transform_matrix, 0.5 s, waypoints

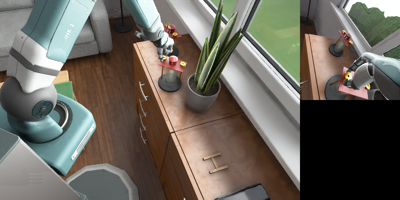R 620 -166 165, -2 0 -100, 95 -32 -2, 10, tips 12 29 124, 17 64 126, 7 43 70. Base. Camera -90 -353 810, 56 19 -80, 37 -93 3
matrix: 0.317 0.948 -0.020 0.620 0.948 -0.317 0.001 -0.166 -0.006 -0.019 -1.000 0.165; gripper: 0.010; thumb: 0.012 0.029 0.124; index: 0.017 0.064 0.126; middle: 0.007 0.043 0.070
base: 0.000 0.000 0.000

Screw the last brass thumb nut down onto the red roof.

matrix: 0.318 0.948 -0.021 0.620 0.948 -0.318 0.000 -0.166 -0.006 -0.020 -1.000 0.165; gripper: 0.017; thumb: 0.009 0.025 0.125; index: 0.021 0.068 0.126; middle: 0.007 0.043 0.069
